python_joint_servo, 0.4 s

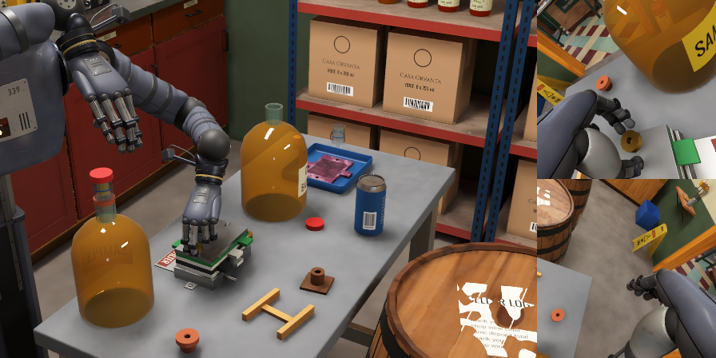R joints 116 13 -80 96 -100 98 -99, 493 35 459, 0 0 -100, 100 0 0, 96, tips 15 -12 123, 21 106 124, 4 106 125, -13 107 122, -28 104 102. L joints 2 53 -10 120 70 -70 -27, 412 252 93, 0 1 -100, -55 83 1, 36, tips 14 -21 124, 24 -72 126, 6 -72 125, -10 -40 66, -21 -39 60. Torso joints 818. Camera 1517 -562 987, -65 60 -47, 68 73 0
right.servo_j([2.021, 0.232, -1.395, 1.679, -1.747, 1.718, -1.725])
right.gripper.move(0.096)
right.move_thumb(0.015, -0.012, 0.123)
right.move_index(0.021, 0.106, 0.124)
right.move_middle(0.004, 0.106, 0.125)
right.move_ring(-0.013, 0.107, 0.122)
right.move_little(-0.028, 0.104, 0.102)
left.servo_j([0.031, 0.917, -0.171, 2.101, 1.223, -1.217, -0.477])
left.gripper.move(0.036)
left.move_thumb(0.014, -0.021, 0.124)
left.move_index(0.024, -0.072, 0.126)
left.move_middle(0.006, -0.072, 0.125)
left.move_ring(-0.010, -0.040, 0.066)
left.move_little(-0.021, -0.039, 0.060)
torso.move(0.818)

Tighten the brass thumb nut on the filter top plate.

right.servo_j([2.019, 0.233, -1.397, 1.681, -1.749, 1.717, -1.723])
left.servo_j([-0.098, 0.673, -0.137, 2.333, 0.449, -1.402, 0.419])
left.move_thumb(0.015, -0.021, 0.124)
left.move_index(0.024, -0.073, 0.125)
